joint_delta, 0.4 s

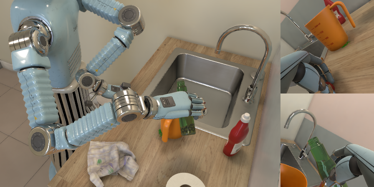R joints 21 47 12 106 72 -67 -3, 554 -263 1124, 12 31 -94, 90 36 24, 41, tips 15 62 128, 25 118 128, 6 120 127, -11 121 123, -28 118 106. L joints 94 -3 -107 108 49 -101 151, 345 -120 929, 0 0 -100, -98 -21 0, 20, tips 17 -72 128, 25 -104 127, 6 -113 127, -12 -103 122, -28 -106 106. Torso joints 483. Camera 489 -832 1730, -9 72 -69, 99 14 1

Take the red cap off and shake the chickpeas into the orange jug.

R504502496500496499502485t500510499i499492499m500494499r501496499l500501500 L500501499501500501501528t500512500i500478500m500488500r500478500l501484499
